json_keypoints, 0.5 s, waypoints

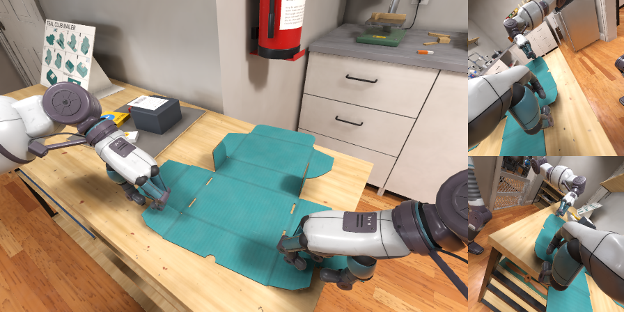R 535 -219 28, -1 17 -99, -4 99 17, 9, tips 24 38 132, 26 81 135, 9 54 93. L 522 133 26, 1 -15 -99, -4 99 -15, 9, tips 25 -38 133, 26 -80 135, 8 -54 93. Base. Camera 299 -211 441, 68 39 -62, 47 -88 -3
{"right": {"points": [536.7, -238.8, 146.3, 536.0, -233.3, 25.5, 534.7, -204.3, 30.4], "thumb": [24.4, 37.5, 132.5], "index": [26.0, 80.5, 134.9], "middle": [8.7, 54.4, 92.8]}, "left": {"points": [521.1, 151.4, 145.1, 521.7, 147.7, 24.3, 522.8, 118.7, 28.7], "thumb": [24.7, -37.6, 132.9], "index": [26.2, -80.3, 135.2], "middle": [8.3, -54.3, 92.7]}, "base": [0.0, 0.0, 0.000]}

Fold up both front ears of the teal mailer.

{"right": {"points": [537.0, -241.1, 138.4, 536.3, -236.7, 17.5, 535.0, -206.1, 22.5], "thumb": [24.4, 35.7, 133.0], "index": [25.9, 81.4, 135.4], "middle": [7.9, 54.4, 93.0]}, "left": {"points": [521.5, 154.8, 137.5, 522.0, 151.9, 16.6, 523.2, 121.4, 21.2], "thumb": [24.2, -35.5, 133.0], "index": [26.4, -80.6, 135.0], "middle": [8.3, -54.3, 92.8]}, "base": [0.1, 0.2, 0.000]}
